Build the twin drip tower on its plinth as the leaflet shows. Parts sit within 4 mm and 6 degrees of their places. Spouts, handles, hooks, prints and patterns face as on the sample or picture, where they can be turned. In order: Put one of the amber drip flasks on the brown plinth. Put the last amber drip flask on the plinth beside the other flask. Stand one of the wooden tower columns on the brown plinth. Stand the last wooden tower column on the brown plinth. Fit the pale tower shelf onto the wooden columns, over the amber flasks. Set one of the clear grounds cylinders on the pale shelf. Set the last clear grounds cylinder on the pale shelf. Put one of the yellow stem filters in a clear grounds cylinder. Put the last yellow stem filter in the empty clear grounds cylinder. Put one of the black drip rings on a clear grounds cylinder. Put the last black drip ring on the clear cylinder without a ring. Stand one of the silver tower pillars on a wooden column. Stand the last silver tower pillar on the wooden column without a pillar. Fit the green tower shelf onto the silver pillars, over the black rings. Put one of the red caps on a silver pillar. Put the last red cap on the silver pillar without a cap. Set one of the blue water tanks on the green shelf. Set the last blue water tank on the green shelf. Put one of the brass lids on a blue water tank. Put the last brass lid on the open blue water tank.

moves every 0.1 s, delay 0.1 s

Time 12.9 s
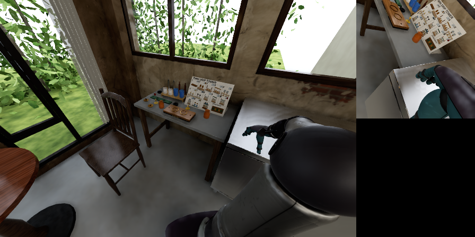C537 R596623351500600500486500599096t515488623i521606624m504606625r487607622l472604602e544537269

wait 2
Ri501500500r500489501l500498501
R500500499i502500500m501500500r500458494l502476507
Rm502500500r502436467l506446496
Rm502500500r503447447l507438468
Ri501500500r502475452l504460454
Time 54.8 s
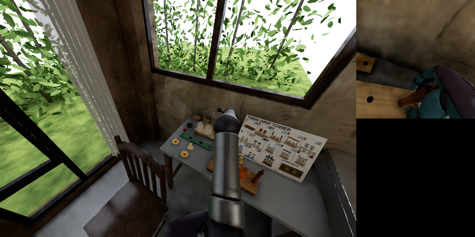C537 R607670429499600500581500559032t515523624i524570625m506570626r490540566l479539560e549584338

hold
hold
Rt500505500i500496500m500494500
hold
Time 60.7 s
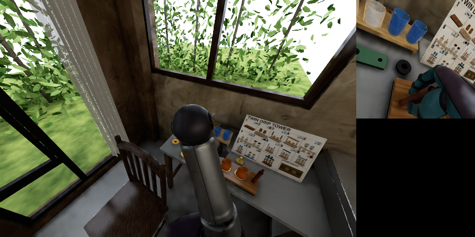C537 R563673364498600500581502559013t515531624i523558625m506560624r490543556l478542551e509551304

R501514499m499490496
Ri498492497m499491497
R501507498
R501503498
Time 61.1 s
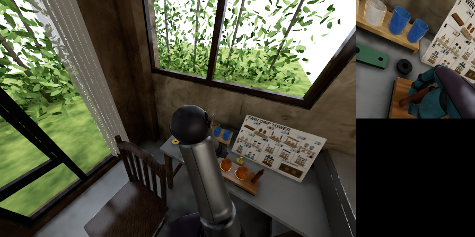C537 R563674364498600500581502559013t515530624i523557624m506560624r490543556l478542551e508552306

R501501498
R501500498
R501500498
hold
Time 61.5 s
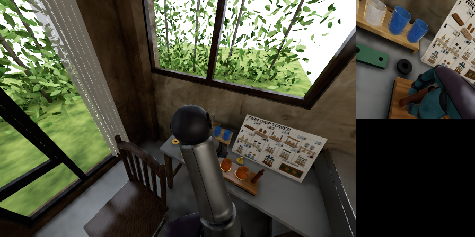C537 R563674364498600500581502559013t515530624i523557624m506560624r490543556l478542551e508552305

R501500498
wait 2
Rt501511497i499496499m500495498
R501499499t500499500i500499500m500499500
Rt500498500i500502500m500502500
R501497499t500496500i500504500m500504500
R501492499t500493500i500511500m500509500r500499502l500499501
R501485499t500493500i500511500m500509500r500497503l501497503
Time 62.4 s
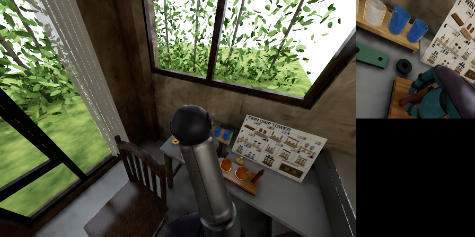C537 R563673363498600499581502559020t515527624i524561625m506563625r490543556l478542551e509551304

R500473499t500497500i500508500r500498506l500498505
R500461500m501502501r500499504e525476462
R500449500r500500503e531473452
R501444500r500501504l500501503e533475449
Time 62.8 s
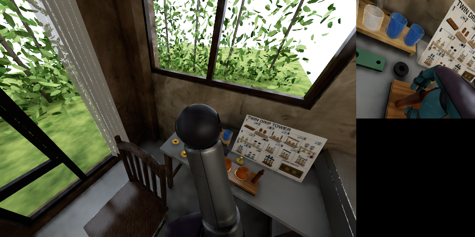C537 R563664363498600499581502559033t515523624i524570625m506571625r490541561l478539556e516544293

R501450499
R501462499r500500502l501500502
R501477499r500500502l501500501
Rr500499501
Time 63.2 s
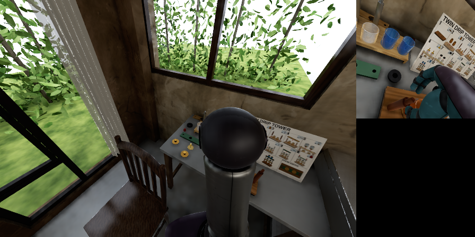C537 R563648364498600500581502559032t515523624i524570625m507570626r490541565l478540558e523539280

Rl500500501
Rl500499501
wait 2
Rt500499500i500502501m500501500
Rt500492502i500510503m500506501r500500504l501500501
Rt500480502i499523502m499518502r499501525l501498514
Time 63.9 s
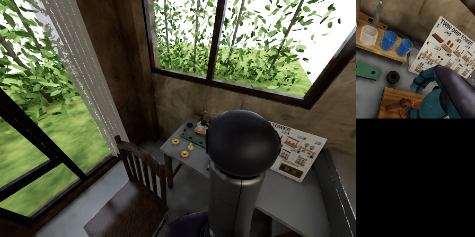C537 R563647363498600499581502559034t515523624i524572626m507571626r490540566l479539559e523538279

Rt500470500i498526500m498524502r496526551l499510538
Rt500473497i497524497m498526500r497560551l494540547
Ri498514496m498521497r498565530l490562530
Rr501539507l491555507
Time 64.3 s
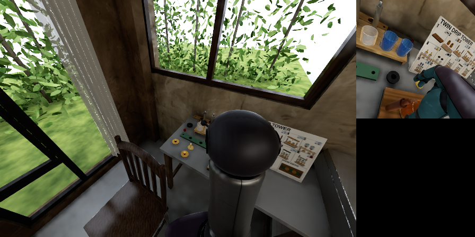C537 R563647363498600499581502559092t515492624i521601626m505598628r487577622l476559605e523538279

R500499499r501516498l499529495
Rr500506499l502512495
R500496499t500511501i500491500m500487500r500490499l502495502
R501492499r500489500l501492504
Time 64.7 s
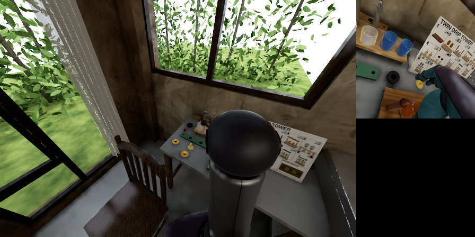C537 R563647363498600499581502559096t515488623i521601626m504607625r488604622l472602604e523538279

R501488499t500515501m500487501r500489500
R501486499t500511500i500493499m500494500r500496500l500494503
R500488499t500506501i500499500r500495500l500495502
Rt500504500i500497500m500496500l500497501
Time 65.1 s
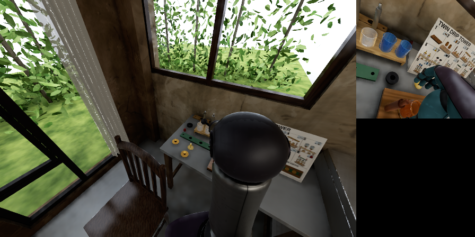C537 R563643363498600500581502559073t515503625i521591626m504592626r488593622l472594608e525538277

Rt500505500i500498500m500499500r500496500l500497501
Rt501514499i500493500m500497500
R501499500t500501500i500499500
Rt500509499i500494500m500494500
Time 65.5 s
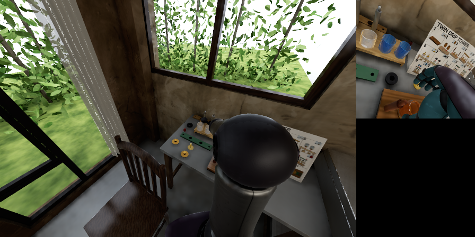C537 R563642363498600499581502559059t515514625i521586626m504589625r488588622l473587610e525537275

Rt499492500i500501500m500498500l500503499
B501499500
Rt500492500 B506496500
Rm500501500 B517489501
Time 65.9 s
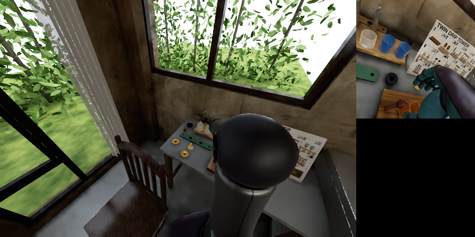C537 R563641364498600500581502559062t515509625i521586626m504586625r488587622l473589609e526537276

B530481501
B541475501
B547471501
B549469501
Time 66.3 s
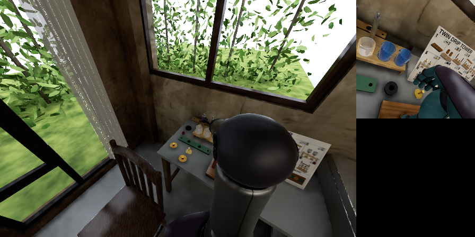C537 R563641364498600500581502559064t515507624i521586626m504586625r488587622l473589609e526537276

B548470501
B543473501
B535478501
B524485501
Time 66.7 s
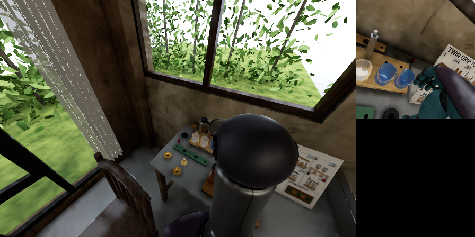C537 R563642363498600499581502559064t515507624i521586626m504586625r488587622l473589609e526537276

B512493501
hold
hold
hold
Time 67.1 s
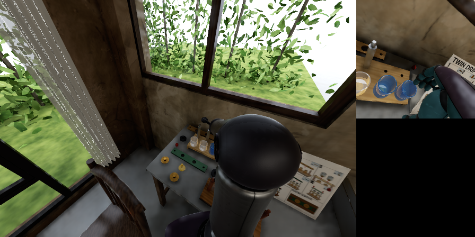C537 R563642363498600499581502559064t515507624i521586626m504586625r488587622l473589609e526537274

hold
hold
hold
hold
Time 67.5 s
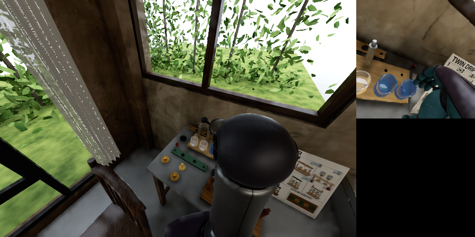C537 R563642363498600499581502559064t515507624i521586626m504586625r488587622l473589609e525537276

R498494507500499500500
R495490517500498500500
R489488534500496500500
R485489547500494500500
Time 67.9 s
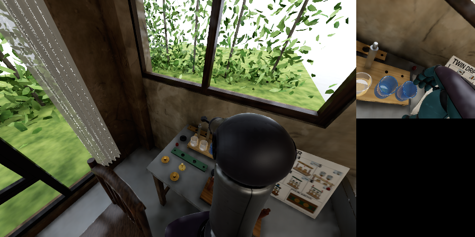C537 R562640366498600499580502560064t515507624i521586626m504586625r488587622l473589609e525538277

R482492557500493500500
R480495562501492499500
R479497564501492499500
R478498565501492500500
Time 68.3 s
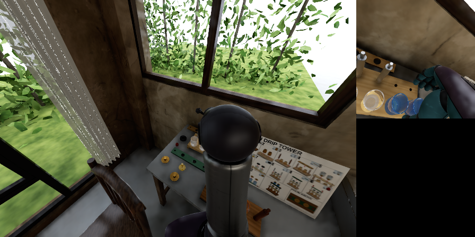C537 R556637386499600499575501567064t515507624i521586626m504586625r488587622l473589609e520543292

R479499565501492500500
R479500564501492500500
R479501564501492500500
R479503564501492500500
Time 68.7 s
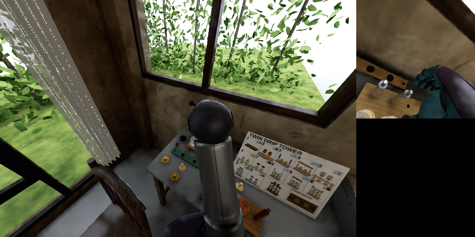C537 R549637408499600499568501573064t515507624i521586626m504586625r488587622l473589609e518551308

R480510562501492500500
R481520559501492500500
R483533552501493500500
R486545545501494500500
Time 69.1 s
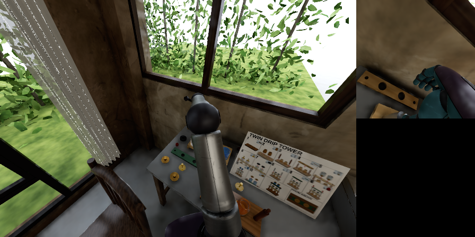C537 R543640426500600499562501578064t515507624i521586626m504586625r488587622l473589609e519559319

R489555534501496500500
R492561525501497500500
R495562516501498500500
R497560509
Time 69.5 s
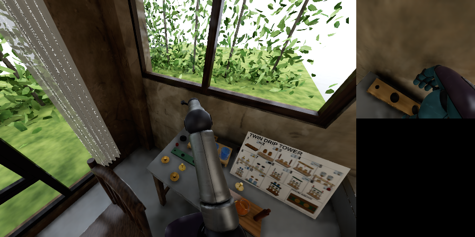C537 R538659440500600499557501582064t515507624i521586626m504587625r488587622l473589609e518577334

R499550504
R500538501
R500522500
hold
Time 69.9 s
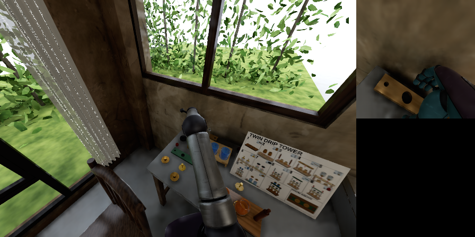C537 R538675442500600500557500582064t515507624i521586626m504587625r488587622l473589609e517584338

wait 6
R500499499
hold
hold
R502506501t500488500i500512500m500512500r500512500l499510496
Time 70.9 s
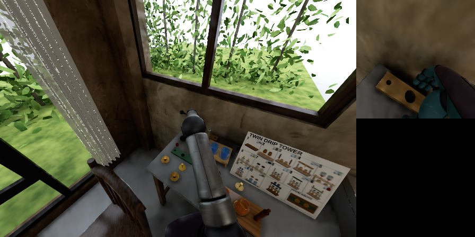C537 R538677442500600500557500582064t515507624i521586626m504587625r488587622l473589609e516586338

R504513503t500487500i500514500m500513500r500513500
R505520504500499500500l500510496
R504521504
R503521502l500502499
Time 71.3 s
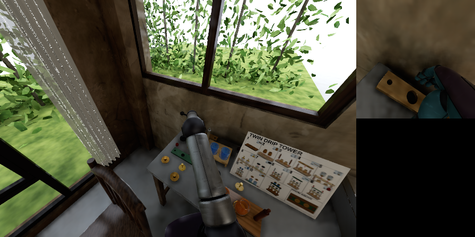C537 R538682443500600500556500583090t515494624i521600626m504599625r488600622l472599605e517588340

R502519501
R501516499
R500513499
R499510497
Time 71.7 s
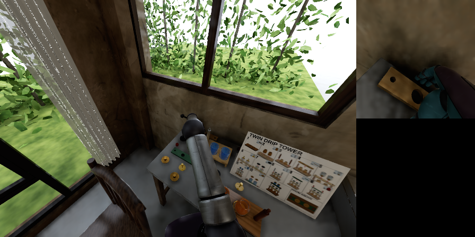C537 R539688444500600500556500583091t515494624i521600626m504599625r488600622l472600605e517593342

R498507496
R498504495
R499502497
hold
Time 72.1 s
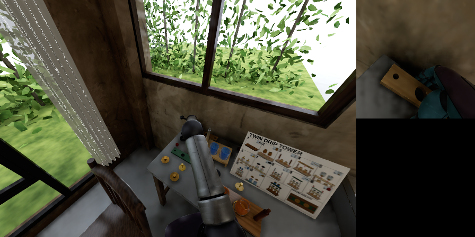C537 R538691443500600500556500583091t515494624i521600626m504600625r488600622l472600605e516594342

hold
Rt500506500i500495500m500494500r500495500l500496502
Rt500512500i500489500m500488500r500489500l500491504
Rt500512500i500489500m500488500r500489500l501491504
Rt500511500i500490500m500488500r500489500l501489503
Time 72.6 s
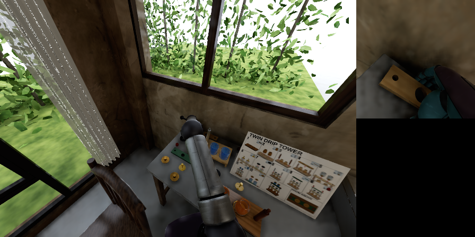C537 R538691443500600500556500583080t515499625i521595626m504595625r488596622l472596606e516594342

Rt500511500i500490500m500488500r500489500l500488501
Rt500512500i500490500m500488500r500489500l500488500
Rt500510500i500490500m500488500r500488500l500490500
Rt500499500i500488500m500495500l500490500
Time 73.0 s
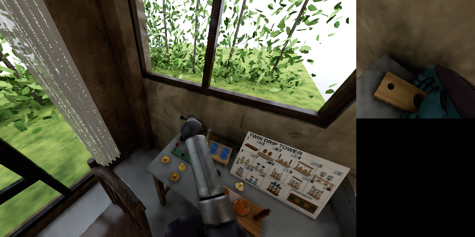C537 R538691443500600500556500583051t515514625i521580626m504579626r488581622l473579609e516594342

Rt500504499i500498499m500499499r500499499l500498500
Rt501520497i500494499m500497499r500498499
Rt502536492i500490497m500495498r500497499
Rt502536491i500485497m500491498r500496500l500501500
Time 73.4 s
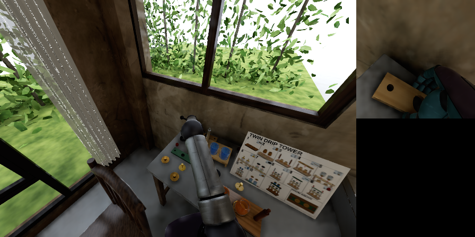C537 R538691443500600500556500583048t516514624i521576625m504578625r488579622l473575609e516594342

R501497499t502537490i500480496m500487497l500498500
R501491499t501535490m501486497l500496500
R501483499r501494499
R501478499
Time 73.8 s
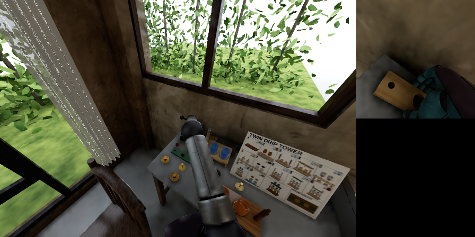C537 R538690443500600500556500583046t516516625i521576625m504578625r487579622l472573609e516593341

R501477499
R501483499
hold
hold
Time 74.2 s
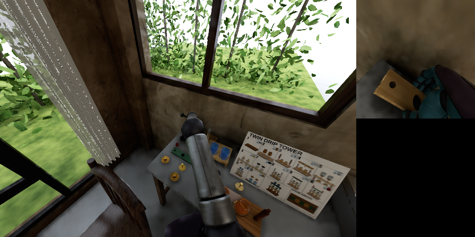C537 R538683443500600500556500583046t516516624i521577626m505578626r488575621l472572609e517589340

hold
hold
R494503503500501500500
R488506507
R482510510500502500500t500536489i499479495m500486496
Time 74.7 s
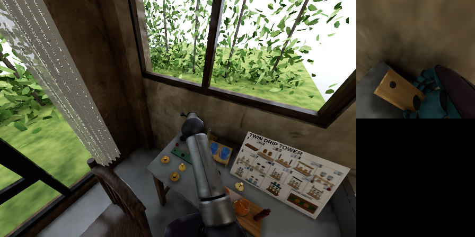C537 R537683444500600500556500583046t516516624i521577626m505578626r488575621l472572609e516591341

R480511512500502500500
R480512512500502500500
R481512512
R484512510501501501500
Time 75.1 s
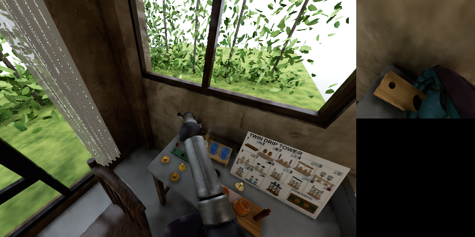C537 R531687448501600499558500581046t515516624i521577626m504578626r488576620l472572609e514599343

R487510508
R492507505
Rr500499501
hold
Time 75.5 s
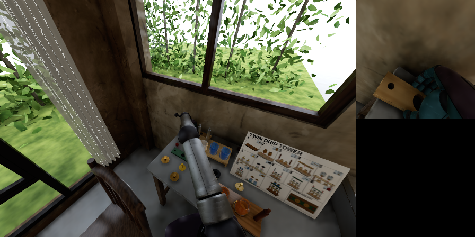C537 R527690451501600500559500581046t515516624i521577626m504578626r488576620l472572609e513604344

hold
hold
hold
R501499499500500500500
hold
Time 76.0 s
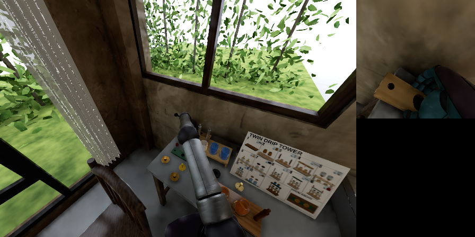C537 R527690451501600500559499581046t515516624i521577626m504578626r488576620l472572609e513605344

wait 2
Rt501522496i499487498m500491498
Rt500504500i500498500m500498500r500499500
Rt500498500i500502500m500502500r500502500l500502500
Rt500497500i500504500m500504500r500504500l500504500
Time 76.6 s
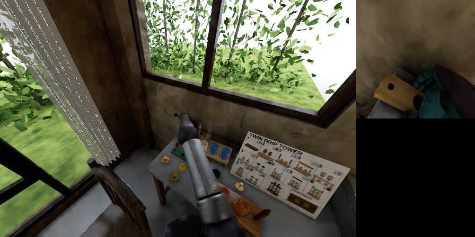C537 R527690451501600500559499581049t515514625i521578626m504579626r488576620l472572609e513605344

Rt500492499i500508499m500508499r500509500l500512500
Rt500487499i500513499m500512499r500513501l500517499
Rt500491500i500508500m500507499r500511501l500514499
Rt500496500r500505501
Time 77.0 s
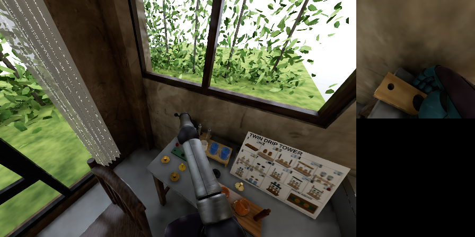C537 R527690451501600500559499581071t515503624i521589625m504590625r488588621l472589609e513605344

Rt500501500m500499500
Ri500499500
R503499497
R509499493500499501500
R515499489
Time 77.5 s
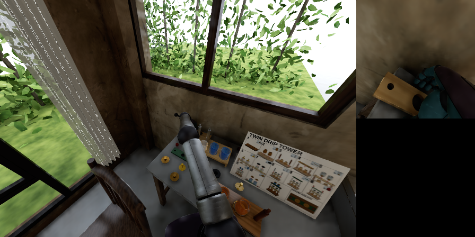C537 R528690450501600500558500581069t515504624i521589625m504589625r488589622l472591608e513603344

R519499487500498501500
R521500486
R522500486500498500500
R521500486500498500500
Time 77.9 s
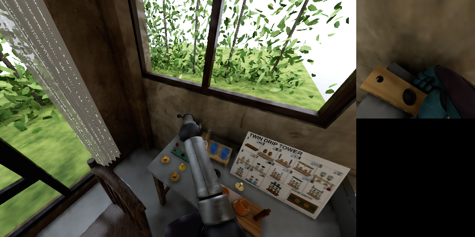C537 R534690446500600500557500582069t515504624i521589625m504589625r488589622l472591608e515597343

R518501487
R514501490
R508501494500499501500
R504500497
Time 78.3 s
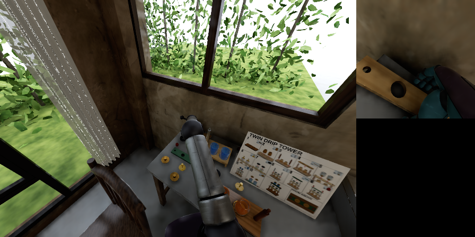C537 R539691443500600500556500583069t515504624i521589625m504589625r488589622l472591608e517594342

hold
hold
hold
Rt500511500i500491500m500491500r500491500l500488501
Rt500513500i500488500m500488500r500488500l500485501
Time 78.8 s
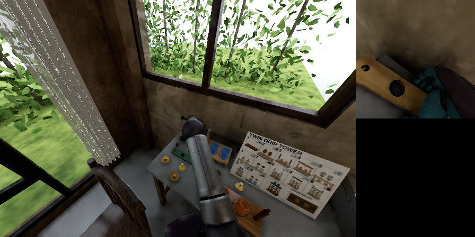C537 R539691442499600500555500583069t515505624i521588625m504589625r488589622l472591608e517593342

Rt500513500i500488500m500488500r500488500
Rt500511500i500488500m500488500r500488500l500490500
Rt501502500i500499500m500500499r500499500l500499500
Rt501517498i500494499m500498499r500498499
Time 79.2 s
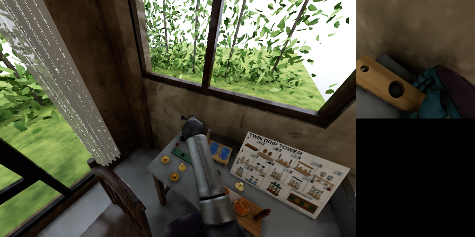C537 R539691443499600500555500583048t515513625i521576626m504576626r487576622l472573610e517593342

Rt502532492i500488497m500496498r500496499
R501500499t502537490i499483496m500492498r500495499
R501495499t502534490
R501485499t502535489i499478495m500488497r501495499l500497500
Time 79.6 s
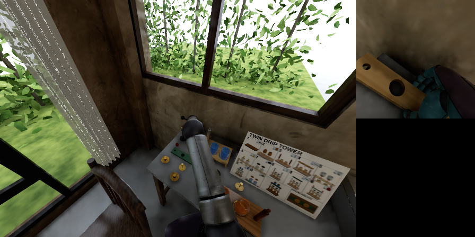C537 R539691442499600500555501583046t516517624i520578625m504578625r487578622l472576609e517593342

R501471499
R501454498
R502441497
R504433493t500535489
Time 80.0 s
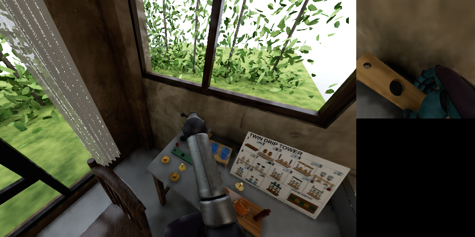C537 R539678442499600500555500583046t516517624i520578625m504578625r487577622l472573609e518586339

R507432489
R510432484
R513434478
R517436473
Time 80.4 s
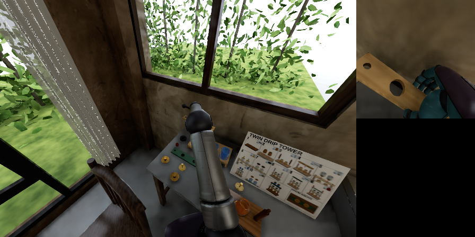C537 R542656438499600500555500583046t516517624i520578625m503578625r487578622l472573609e520571330

R520440467
R524444463499501499500
R526448458
R528452455
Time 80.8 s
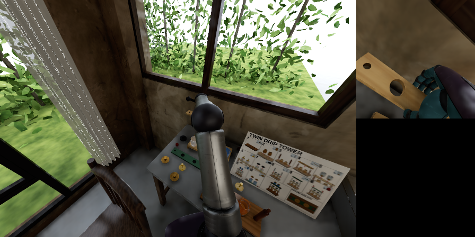C537 R549637426500600500556500583046t516517624i520578625m503578625r487578622l472573609e524557318

R530456452
R531459450500501500500t499535489
R531462449
R531465450
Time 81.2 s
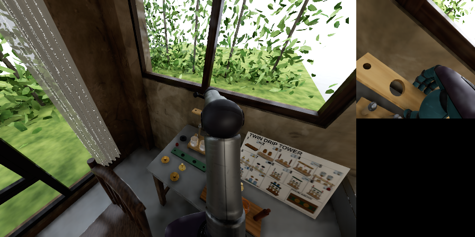C537 R559623410500600500556500583046t514517624i520578625m503578625r487578622l472573609e528546302

R529472454
R523483463
R516492473
R509498485
